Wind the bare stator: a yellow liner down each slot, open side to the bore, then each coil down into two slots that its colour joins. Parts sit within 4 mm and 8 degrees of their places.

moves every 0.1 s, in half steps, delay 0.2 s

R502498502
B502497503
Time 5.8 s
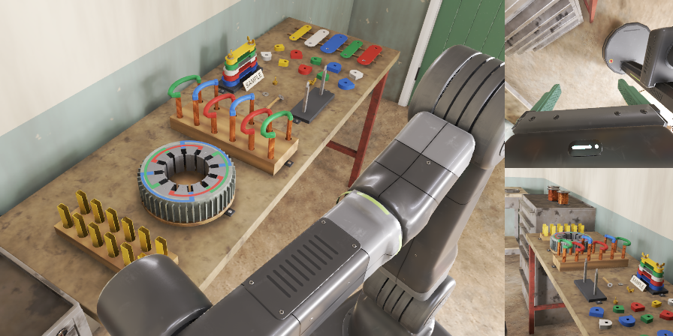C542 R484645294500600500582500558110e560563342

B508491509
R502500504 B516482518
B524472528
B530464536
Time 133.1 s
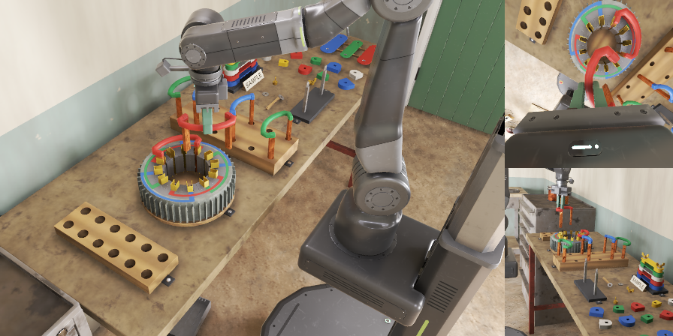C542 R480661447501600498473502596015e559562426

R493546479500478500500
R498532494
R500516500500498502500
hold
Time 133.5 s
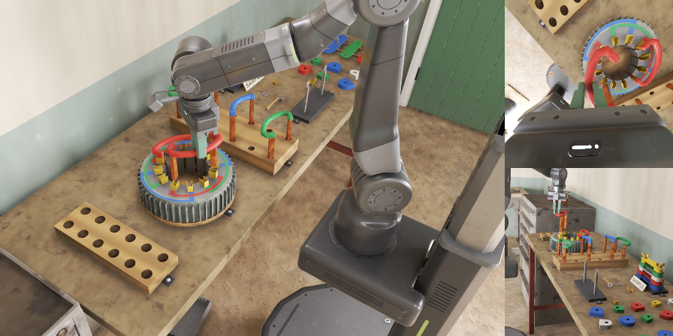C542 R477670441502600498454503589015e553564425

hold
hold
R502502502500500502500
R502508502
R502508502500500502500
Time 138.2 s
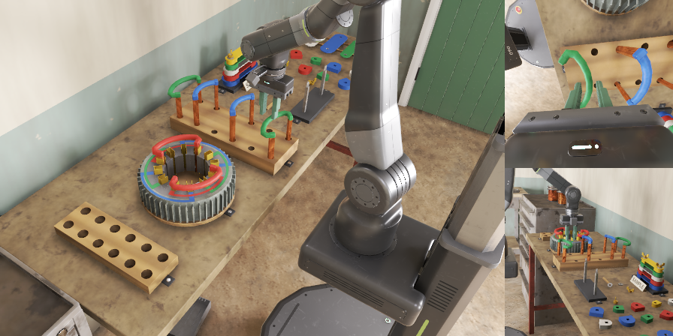C542 R520688506500600500416500553027e554566449

R500510498
R500506498
hold
hold
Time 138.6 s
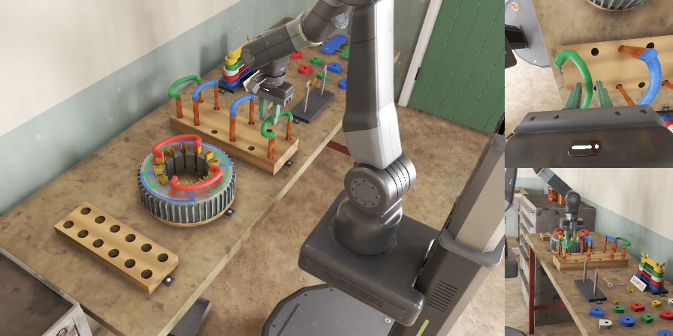C542 R520692506500600500415500553022e552567450

hold
hold
hold
R500498498500500500479
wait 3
R502500500
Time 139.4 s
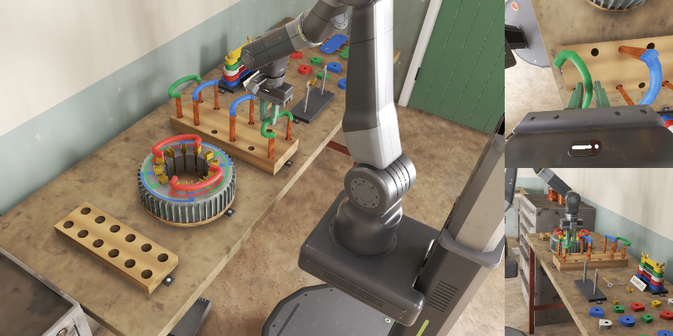C542 R519692506500600500415500553021e552567450

hold
R502492498
R502480498
R500454498
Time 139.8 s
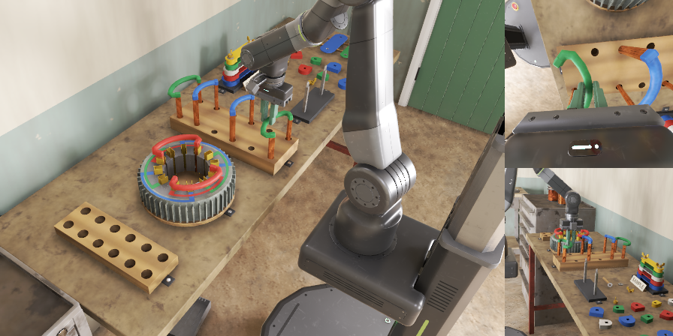C542 R520692506500600500415500553015e552567450

R500424498500502500500
R496402494500510500500
R491394483500526500500
R482402469500550500500
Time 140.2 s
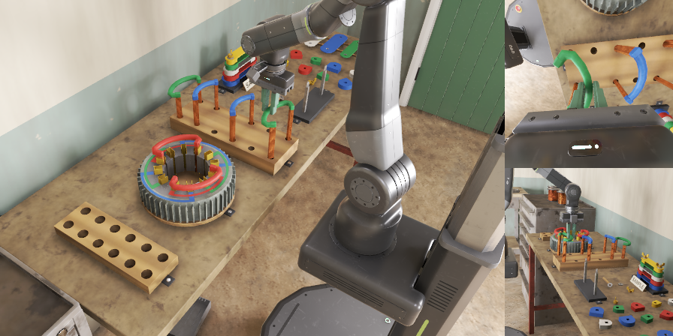C542 R519678506500600500417500556015e560564443

R471420456500574502500
R464446445500590502500
R460474439500600500500
R458490439500604500500
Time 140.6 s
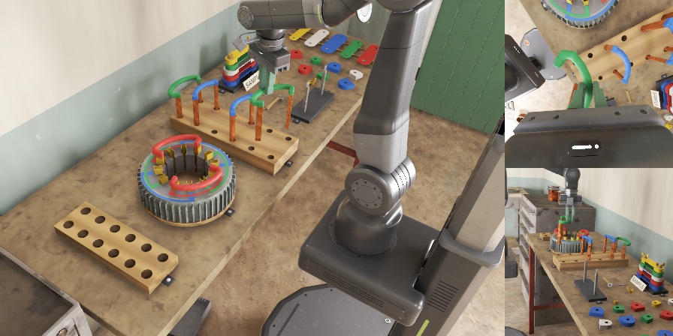C542 R514661497499600501455499589015e568562433

R458498439500604500500
R460500437500604500500
R460500437500606500500
R460498437500606500500
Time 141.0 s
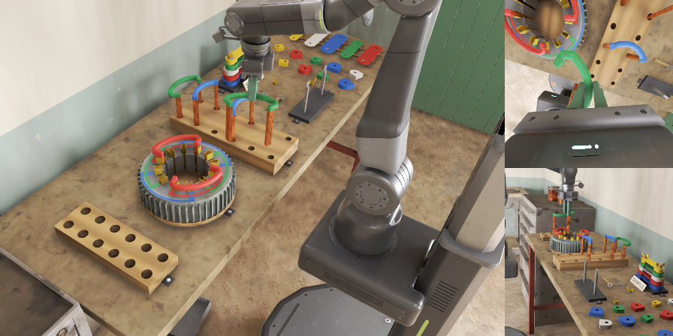C542 R505660484501600502531498595015e569561430

R460500437500604500500
R460500439500602500500
R462498441498600500500
R467500450498586502500
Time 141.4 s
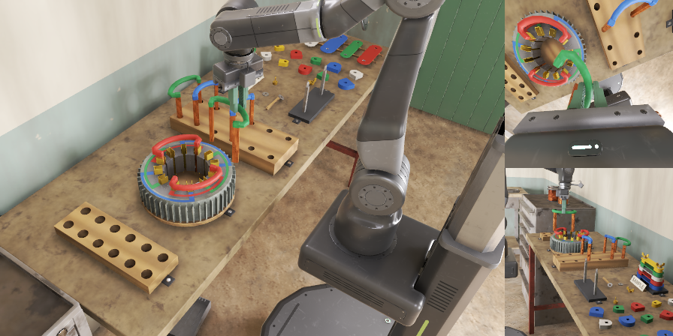C542 R496660470503600502589497546015e567561428

R477502462500564502500
R486510477500540500500
R495522490498518500500
R500530498
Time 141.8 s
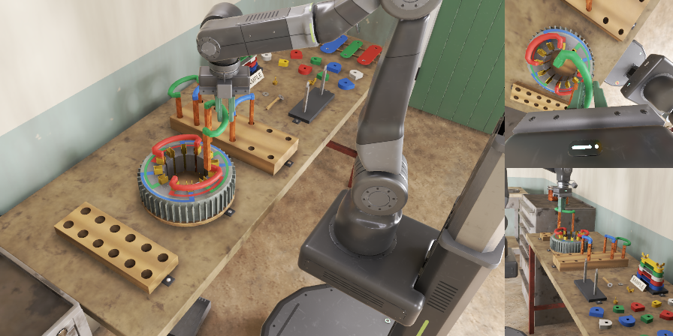C542 R490661462503600500600497498015e564562428

R502526500500500502500
R502516498
hold
hold
